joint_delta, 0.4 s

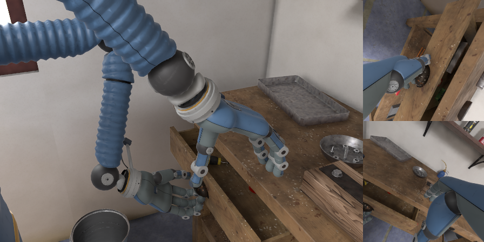R joints 150 -25 15 105 -48 -2 71, 697 25 312, 4 1 -100, 99 13 4, 154, tips 26 -17 196, 37 167 198, 7 168 200, -22 168 194. L joints 94 18 21 115 -4 79 128, 692 235 84, 95 -28 12, -21 -34 92, 0, tips 106 -152 127, 41 -131 168, 8 -134 177, -24 -126 169. Torso joints 274. Camera 447 -559 798, 19 85 -50, 98 -22 -1

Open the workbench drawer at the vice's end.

R507495521516182493823500t500500500i500500500r500500500 L490495509555522554495500t500500501i498512494m500501501r500500500
